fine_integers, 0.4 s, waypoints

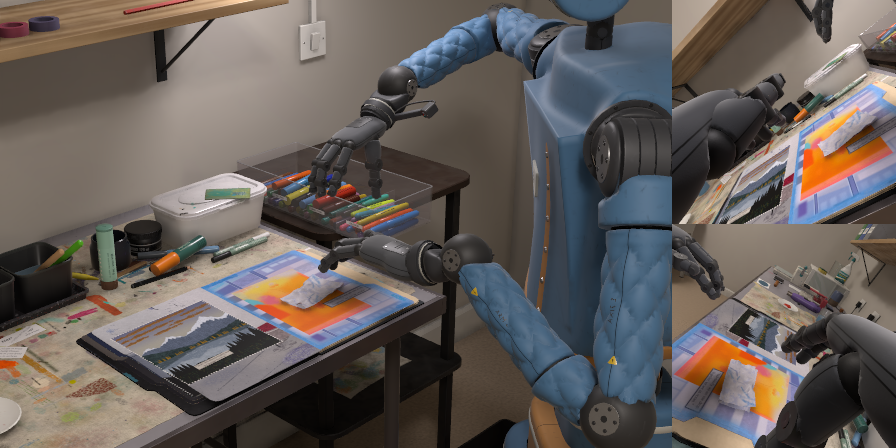R 437 -230 895, 11 33 -94, 73 62 30, 96, tips 17 -13 122, 29 106 123, 6 107 125, -18 106 121. L 424 37 839, 41 -34 -85, -65 54 -53, 0, tips 58 -103 74, 29 -109 122, 6 -106 125, -18 -107 121. Camera 474 1554 1590, 0 -92 -39, -100 1 -1
43675,-23024,89494,-12426,-27917,-5416,9600,1678,-1309,12179,2906,10600,12340,560,10721,12465,-1794,10647,12134,42357,3675,83907,-11893,25472,-7316,0,5813,-10318,7379,2943,-10948,12210,560,-10615,12482,-1800,-10710,12084

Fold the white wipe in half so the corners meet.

done
